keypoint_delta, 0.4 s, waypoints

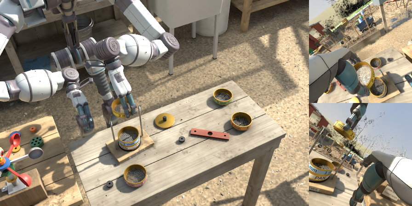R -370 1154 1027, 22 79 -57, 28 -61 -74, 119, tips 22 -14 152, 33 126 155, 9 131 154. L -188 1020 1009, 1 100 0, -55 0 83, 94, tips 22 -2 154, 33 -116 155, 9 -117 154. Base. Camera 2088, -4 71 70, 100 5 0

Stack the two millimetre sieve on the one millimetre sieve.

R500500500499500501500501501t500500500i500504499m500500500 L499618506509501487492501512t501462498i498518501m500522498 B500500500
